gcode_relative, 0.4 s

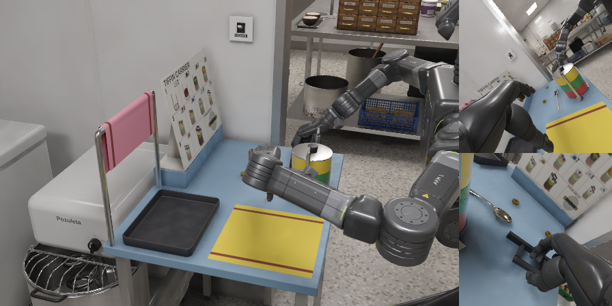R 430 -245 853, 9 1 -100, 99 11 9, 26, tips 15 26 124, 23 68 125, 6 67 126, -10 40 66, -21 39 60. L 448 248 1029, 9 -49 -87, -15 85 -50, 96, tips 15 12 123, 21 -106 124, 4 -106 125, -13 -107 122, -28 -104 102. Base. Camera 234 1314 1642, 26 -85 -45, -96 -29 0

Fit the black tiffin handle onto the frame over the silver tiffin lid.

T1 G91 G1 X0.8 Y0.2 Z-13.7 A0.0 B0.0 C0.0 S26.4
